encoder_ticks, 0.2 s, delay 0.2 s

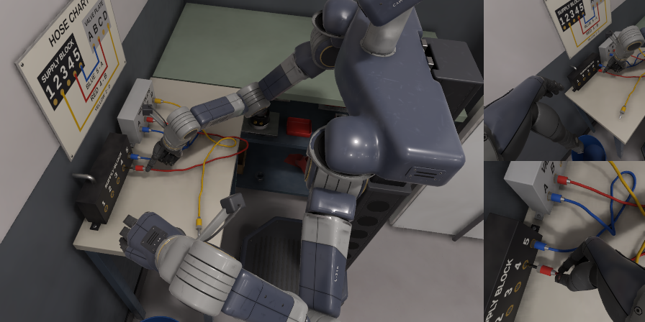R joints -4 42 -48 78 9 -96 157, 551 29 57, 51 49 -71, 0 -82 -57, 0, tips 16 36 126, 16 53 126, 6 45 62, -10 44 55, -22 42 51. L joints 84 67 -37 101 99 -104 -7, 377 369 324, 3 -27 -96, -91 40 -14, 96, tips 15 12 123, 21 -106 124, 4 -106 125, -13 -107 122, -28 -104 102. Torso joints 631. Base. Camera 236 620 909, 4 -61 -79, -99 -13 5
2002,2531,1496,2937,2149,955,3838,0,16,36,126,16,53,126,6,45,62,-10,44,55,-22,42,51,3003,2814,1630,3193,3171,867,1963,96,15,12,123,21,-106,124,4,-106,125,-13,-107,122,-28,-104,102,631,0,0,2048

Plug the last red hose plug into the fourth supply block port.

1991,2536,1467,2892,2106,1015,3902,0,18,62,116,21,29,115,6,45,62,-10,43,56,-21,41,51,3002,2814,1629,3193,3170,868,1963,96,15,12,123,21,-106,124,4,-106,125,-13,-107,122,-28,-104,102,631,0,0,2048
